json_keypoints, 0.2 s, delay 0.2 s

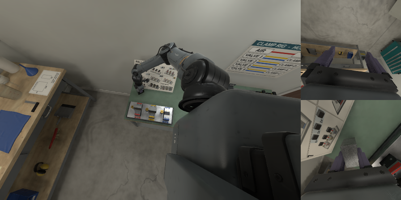R 353 -495 85, 0 0 -100, -65 76 0, 40. L 336 424 305, 36 22 -91, -14 97 18, 94. Base. Head -80 69. Camera 169 -55 997, 6 -36 -93, -98 -17 0
{"right": {"points": [352.6, -495.3, 204.7, 372.3, -518.2, 84.8, 333.5, -472.8, 84.6]}, "left": {"points": [293.2, 397.8, 414.0, 328.4, 479.6, 315.4, 343.9, 368.5, 294.8]}, "base": [0.0, 0.0, 0.000], "head": [-1.397, 1.200]}

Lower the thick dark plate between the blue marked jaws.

{"right": {"points": [300.1, -481.8, 277.0, 316.7, -500.9, 157.1, 284.4, -463.0, 156.9]}, "left": {"points": [293.7, 396.5, 413.4, 329.0, 478.1, 314.7, 344.5, 367.1, 294.2]}, "base": [0.2, -0.1, 0.000]}
